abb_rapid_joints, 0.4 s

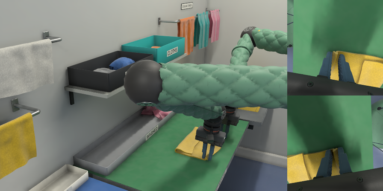R joints 92 45 -122 137 63 -69 7, 490 -144 14, 8 0 -100, -100 0 -8, 15. L joints 97 34 -125 134 66 -65 15, 499 77 14, 8 0 -100, 100 0 8, 15. Torso joints 652. Base. Camera 206 1148 684, 46 -82 -34, -88 -48 -1
T_ROB_R: MoveAbsJ [92.4,45.4,-121.6,137.1,62.9,-69.5,7.4], vmax, fine, tool0;
T_ROB_R: g_MoveTo 14.8;
T_ROB_L: MoveAbsJ [97.2,33.6,-125.3,133.8,66.2,-64.7,15.1], vmax, fine, tool0;
T_ROB_L: g_MoveTo 15.1;
Set_torso [651.5];
Set_base [0.0,0.0,0.0];

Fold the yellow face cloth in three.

T_ROB_R: MoveAbsJ [92.2,45.2,-121.6,137.0,63.2,-69.5,7.5], vmax, fine, tool0;
T_ROB_R: g_MoveTo 7.5;
T_ROB_L: MoveAbsJ [97.0,33.7,-125.4,134.0,65.8,-64.6,15.3], vmax, fine, tool0;
T_ROB_L: g_MoveTo 7.8;
Set_base [-0.1,0.0,0.0];
